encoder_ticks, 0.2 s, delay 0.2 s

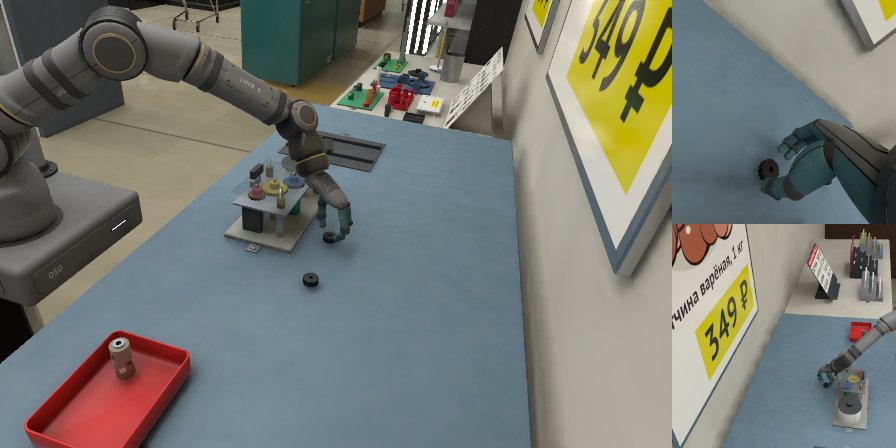R joints -29 48 8 74 -51 52 93, 574 234 33, 0 0 -100, 87 -50 0, 38, tips 13 14 105, 18 65 105, 3 65 105. Torso joints 532. Base. Camera 759 -486 528, -20 81 -55, 95 29 9
1723,2593,2134,2887,1467,2640,3107,38,13,14,105,18,65,105,3,65,105,532,0,0,2048

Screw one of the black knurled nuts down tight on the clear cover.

1717,2612,2125,2889,1459,2623,3126,26,13,21,105,18,60,105,3,60,105,532,0,0,2048
